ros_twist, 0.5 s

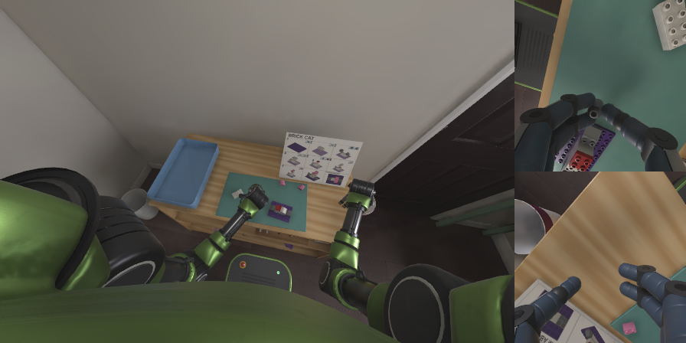R 520 -378 145, 0 0 -100, -77 64 0, 42, tips 0 -30 145, 12 29 146, -12 29 146. L 434 85 98, -1 0 -100, 97 25 -1, 5, tips 0 9 145, 12 -14 146, -12 -11 146. Base. Camera 99 13 984, 51 10 -85, 19 -98 0

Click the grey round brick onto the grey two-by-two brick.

right_twist: {linear: {x: 0.000, y: -0.001, z: 0.000}, angular: {x: 0.00, y: 0.00, z: 0.00}}
right_gripper: {position: 0.041}
right_thumb: {thumb_x: 0.000, thumb_y: 0.000, thumb_z: 0.000}
right_index: {index_x: 0.000, index_y: 0.000, index_z: 0.000}
right_middle: {middle_x: 0.000, middle_y: 0.000, middle_z: 0.000}
left_twist: {linear: {x: 0.014, y: -0.270, z: -0.007}, angular: {x: -0.02, y: 0.04, z: -0.06}}
left_gripper: {position: 0.000}
left_thumb: {thumb_x: 0.000, thumb_y: 0.000, thumb_z: 0.000}
left_index: {index_x: 0.000, index_y: 0.000, index_z: 0.000}
left_middle: {middle_x: 0.000, middle_y: 0.000, middle_z: 0.000}
cmd_vel: {linear: {x: 0.000, y: 0.000}, angular: {z: 0.000}}
